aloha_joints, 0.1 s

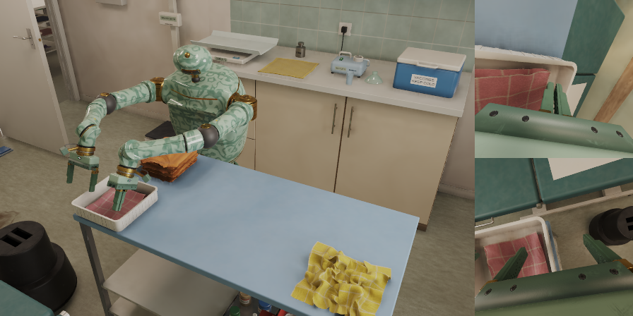R joints 114 13 -94 52 -125 87 15, 765 -130 90, 42 0 -91, 0 -100 0, 110. L joints 109 6 -92 49 -133 79 117, 783 69 66, 55 0 -84, 84 2 55, 4. Torso joints 171. Base. Camera 1595 1050 1001, -74 -43 -52, -49 87 -2
[1.908, 0.099, -1.606, 0.849, -2.329, 1.370, 2.038, 0.04, 1.990, 0.234, -1.635, 0.904, -2.176, 1.516, 0.257, 1.00, 0.171, 0.000, 0.000, 0.000]

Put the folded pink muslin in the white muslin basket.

[1.950, 0.097, -1.606, 0.869, -2.285, 1.464, 1.996, 0.14, 1.989, 0.233, -1.636, 0.903, -2.176, 1.516, 0.258, 1.00, 0.171, 0.000, 0.000, 0.000]
